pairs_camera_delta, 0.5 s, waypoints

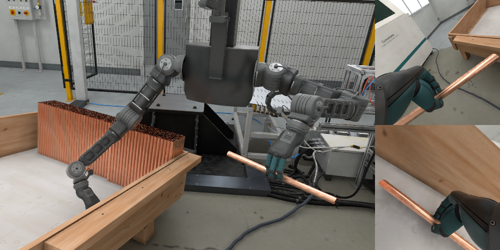R -427 409 1244, -14 95 26, 82 26 -51, 13, tips 14 31 125, 20 60 126, 4 59 125, -11 59 122. L 267 146 851, -3 92 38, 71 -25 66, 14, tips 14 -32 124, 21 -61 125, 5 -62 123, -12 -60 121. Base. Camera 1145, 4 -92 -38

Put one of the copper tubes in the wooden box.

R: position x=-1 y=+11 z=+3 rotation rx=-1.2 ry=+2.3 rz=+1.5 grip=-13 thumb thumb_x=+2 thumb_y=+25 thumb_z=-9 index index_x=+0 index_y=-14 index_z=-5 middle middle_x=+0 middle_y=-7 middle_z=-3 ring ring_x=+0 ring_y=-2 ring_z=-1 | L: position x=+0 y=+0 z=+0 grip=-14 thumb thumb_x=+0 thumb_y=-19 thumb_z=-7 index index_x=-1 index_y=+14 index_z=-5 middle middle_x=+0 middle_y=+2 middle_z=-1 ring ring_x=+0 ring_y=+4 ring_z=-1 | base forward=+0 left=+0 turn_left=+0.0
